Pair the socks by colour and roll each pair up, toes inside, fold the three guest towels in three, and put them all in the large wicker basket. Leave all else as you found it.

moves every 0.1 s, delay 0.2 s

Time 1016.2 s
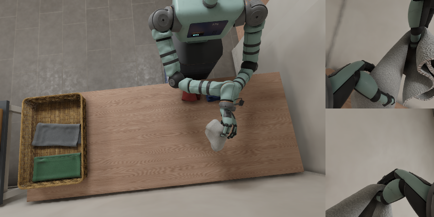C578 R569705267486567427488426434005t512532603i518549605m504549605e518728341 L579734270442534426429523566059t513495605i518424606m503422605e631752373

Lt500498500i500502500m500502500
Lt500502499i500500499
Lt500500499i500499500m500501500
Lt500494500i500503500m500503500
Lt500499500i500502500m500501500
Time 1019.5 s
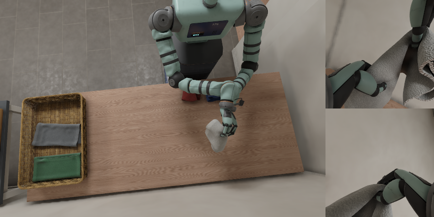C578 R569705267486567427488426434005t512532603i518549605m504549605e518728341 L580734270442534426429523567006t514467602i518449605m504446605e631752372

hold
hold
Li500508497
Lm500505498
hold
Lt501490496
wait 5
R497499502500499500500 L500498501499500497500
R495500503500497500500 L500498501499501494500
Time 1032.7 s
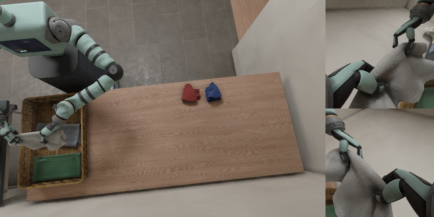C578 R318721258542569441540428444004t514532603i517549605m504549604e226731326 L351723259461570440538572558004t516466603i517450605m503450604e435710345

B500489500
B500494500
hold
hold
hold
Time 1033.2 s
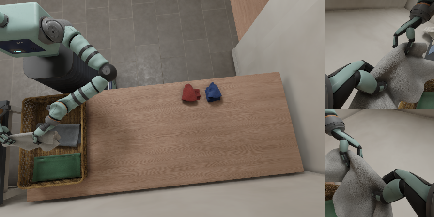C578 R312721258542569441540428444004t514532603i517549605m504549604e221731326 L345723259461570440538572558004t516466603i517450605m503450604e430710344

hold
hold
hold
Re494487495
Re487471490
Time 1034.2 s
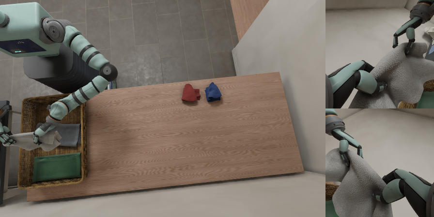C578 R313721258542569441540427444004t514532603i517549605m504549604e214713321 L346723259461570440538572558004t516466603i517450605m503450604e430710344

hold
hold
hold
hold
hold
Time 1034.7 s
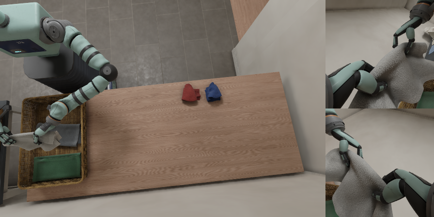C578 R313721258542569441540428444004t514532603i517549605m504549604e214711320 L346723259461570440538572558004t516466603i517450605m503450604e430710344

hold
hold
hold
hold
hold
R500499494 L500500495500499500500
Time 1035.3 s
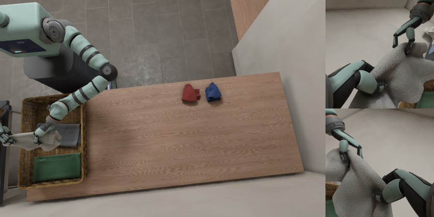C578 R313721258542569441540428444004t514532603i517549605m504549604e214711320 L346723259461570440538572558004t516466603i517450605m503450604e430710344

R500501486 L500501487
R499503477 L499503479500498500500
R500504472 L499505474500497500500
R500505471 L499506473500497500500
R500506472 L500507474499497500500
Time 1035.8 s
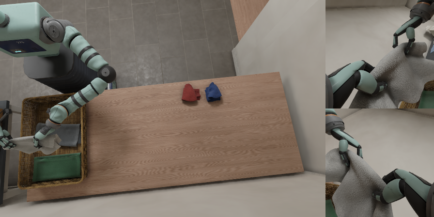C578 R313722250542569441540428444004t514532603i517549605m504549604e217711318 L346725251462570439537572559004t516466603i517450605m503449604e426711340

R500506474e513497492 L500507476499497500500
R500506476500500500500e514497492 L500507477
R500507478 L500508479500498500500
R501508479 L500509480
R500509480 L501510481
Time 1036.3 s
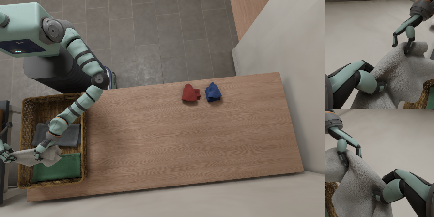C578 R313727234542569442541428444004t514532603i517549605m504549604e224711314 L346730236465570437534572561004t516466603i517450605m503449604e417714333

R501509481 L502511481
R502510482 L502512481
R501511482 L501513482
R501512483 L501514484
R501513486 L501515486
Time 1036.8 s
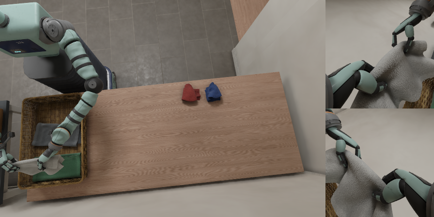C578 R314733222542569442541428444004t514532603i517549605m504549604e233714311 L347737224465570437533572561004t516466603i517450605m503449604e407716328

R501513490 L501515490
R501513494 L501514494
R500512499 L501513499
R499511504 L500512504
R499511508500500501500 L499511507
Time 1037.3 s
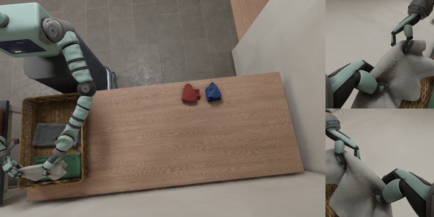C578 R315742216542569442541428444004t514532603i517549605m504549604e241720311 L348747218465570437533572561004t516466603i517450605m503449604e398720326

R500511510501500501500 L499511510
R499510511 L499510512501500499500
R499510513 L499510512
R499510513501500501500 L499509512
R499509512 L499508512501500500500
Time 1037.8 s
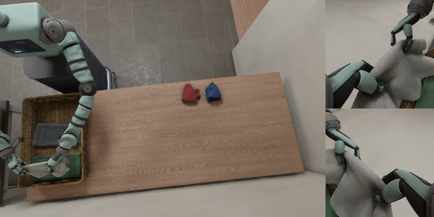C578 R314749220542570442541429443004t514532603i517549605m504549604e239726314 L347754222466570438534571562004t516466603i517450605m503449604e400726329

R499508512501501501500 L499508512501499499500
R499508513 L498507512501499499500
R498508514501501501500 L499506513502499499500
R498507513502501501500 L499506513
R499506513 L498506513501500499500
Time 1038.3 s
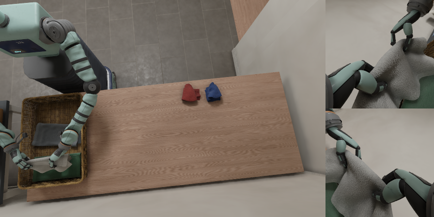C578 R314755226540572443542431441004t514532603i517549605m504549604e236730318 L347759228468572439534569564004t516466603i517450605m503449604e403731334

R499506514501500500500 L498505513501499499500
R499506515501501501500 L499504513501499500500
R499505515501501501500e494503504 L499504514501499500500
R499505515502501501500 L499504515501499499500
R499505514502502501500 L499504514502499499500
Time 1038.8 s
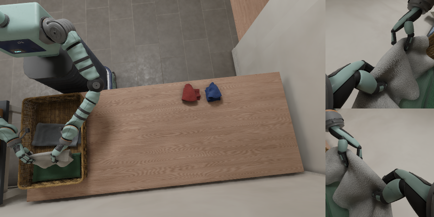C578 R313759234538574444542433439004t514532603i517549605m504549604e232733321 L346763234470574440533567566004t516466603i517450605m503449604e405736339

R499503512 L499502511501499500500
R499501509 L499501509501499500500
R500500505 Le501499500
L499499502500500500500
hold
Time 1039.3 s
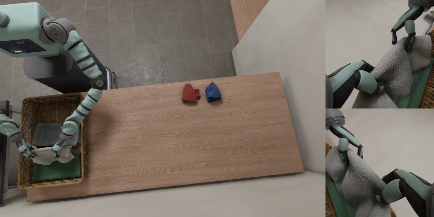C578 R312762239536576445541434437004t514532603i517549605m504549604e229735324 L346765240472576441532565568004t516466603i517450605m503449604e408738342

hold
hold
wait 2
R499500504500501500500 L500500504
R499502507501501501500 L500502507501499499500
R500504511502501501500 L499504510
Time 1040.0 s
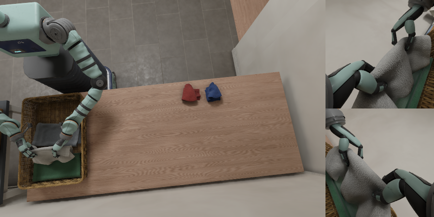C578 R312762239536576445541434437004t514532603i517549605m504549604e229736324 L345766240472575441532566568004t516466603i517450605m503449604e407739342

R499506513502502501500 L499505513502499499500
R499506514501502501500 L498505514502498499500
R499506514502502502500 L498505514502498499500e503504505
R499506514502502502500 L499505513502498499500
R499507514502502501500i500490496 L499505513502498499500
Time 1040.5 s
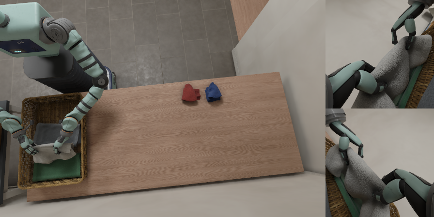C578 R312766246532578446540437433004t514532603i517549605m504549604e228739327 L345769246475578442532563571004t516467603i517450605m503449604e409741346

R499506514502502501500 L498504513502498499500
R499505514502502501500 L498504514502498499500
R499505514502502501500e498503505 L499504514502498499500
R499506515502502501500e498504505 L499504514502498499500
R499505515502502501500e499505506 L498504514502498499500
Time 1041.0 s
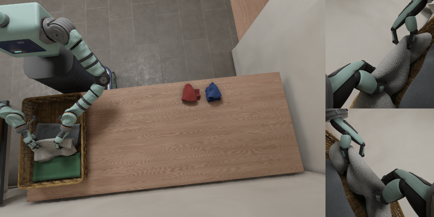C578 R311770253528581448539441429004t514532603i518548605m504549604e226742331 L344772253478580445530559575004t516467603i517450605m503449604e410745350

R499505514502502501500e499506507 L498504514502498499500
R499504515502502501500e499506507 L498503514502498499500
R499504515502502501500e499506507 L499503514502498500500
R499504515502502501500e500506507 L499503514502498500500
R499503515502502501500e500505507 L498502514502498499500
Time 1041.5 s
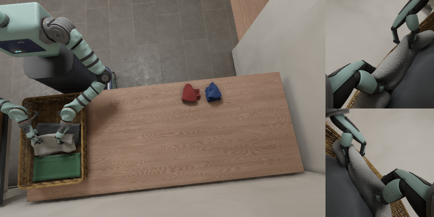C578 R310774261525583450537444425004t514532603i518548605m504549604e225746335 L343776261482583447528556578004t515467603i517451605m503449604e410748355

R499503512502502501500e500505505 L498501511502498499500
R500501508501502501500e501503503 L499501508
R500500505 L499500505501499500500
hold
hold
